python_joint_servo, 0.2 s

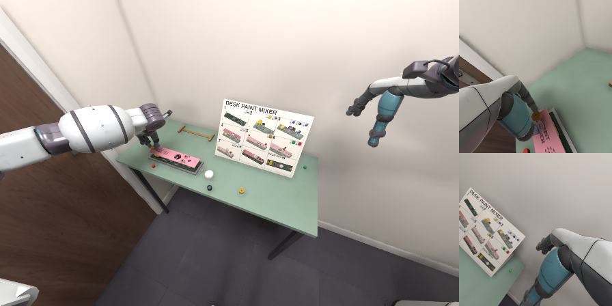R joints 78 67 -35 128 -116 92 -132, 616 -319 369, 0 0 -100, 100 0 0, 119, tips 21 -14 152, 30 130 154, 6 130 155. L joints 88 63 -81 98 44 -94 115, 696 507 66, -2 -1 -100, -21 -98 1, 12, tips 22 -36 152, 24 -81 154, 9 -56 81. Torso joints 483. Base. Head 9 48. Camera 192 12 645, 67 11 -74, 16 -99 0
right.servo_j([1.362, 1.170, -0.605, 2.229, -2.025, 1.612, -2.311])
right.gripper.move(0.119)
right.move_thumb(0.021, -0.014, 0.152)
right.move_index(0.030, 0.130, 0.154)
right.move_middle(0.006, 0.130, 0.155)
left.servo_j([1.530, 1.105, -1.422, 1.719, 0.771, -1.646, 2.015])
left.gripper.move(0.012)
left.move_thumb(0.022, -0.036, 0.152)
left.move_index(0.024, -0.081, 0.154)
left.move_middle(0.009, -0.056, 0.081)
torso.move(0.483)
base.move(0.000, 0.000, 0.000)
head.move(0.158, 0.832)

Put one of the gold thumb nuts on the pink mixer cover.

left.gripper.move(0.014)
left.move_thumb(0.024, -0.035, 0.152)
left.move_index(0.023, -0.082, 0.154)
left.move_middle(0.009, -0.056, 0.084)
head.move(0.156, 0.833)
